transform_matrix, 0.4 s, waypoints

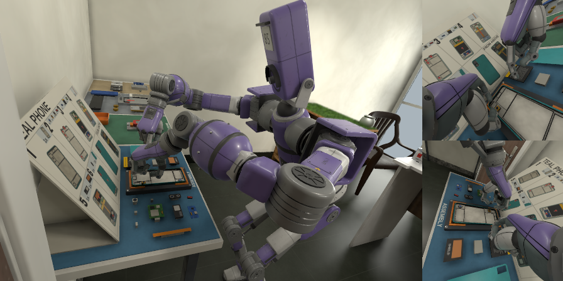R 546 -121 65, -8 -12 -99, 57 81 -14, 0, tips 33 78 94, 28 110 121, 5 40 64, -10 37 59. L 581 27 44, 4 -3 -100, -90 44 -5, 9, tips 17 -30 106, 18 -64 108, 6 -44 74, -10 -40 66. Base. Camera 643 568 442, -38 -82 -42, -93 34 17
right matrix: -0.819 0.568 -0.083 0.546 0.574 0.810 -0.117 -0.121 0.001 -0.144 -0.990 0.065; gripper: 0.000; thumb: 0.033 0.078 0.094; index: 0.028 0.110 0.121; middle: 0.005 0.040 0.064; ring: -0.010 0.037 0.059
left matrix: -0.441 -0.897 0.041 0.581 -0.897 0.440 -0.029 0.027 0.008 -0.050 -0.999 0.044; gripper: 0.009; thumb: 0.017 -0.030 0.106; index: 0.018 -0.064 0.108; middle: 0.006 -0.044 0.074; ring: -0.010 -0.040 0.066
base: 0.000 0.000 0.000

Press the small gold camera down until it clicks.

right thumb: 0.032 0.078 0.095; index: 0.029 0.109 0.122
left matrix: -0.794 -0.607 0.027 0.574 -0.608 0.793 -0.034 0.028 -0.001 -0.043 -0.999 0.045; ring: -0.010 -0.041 0.066
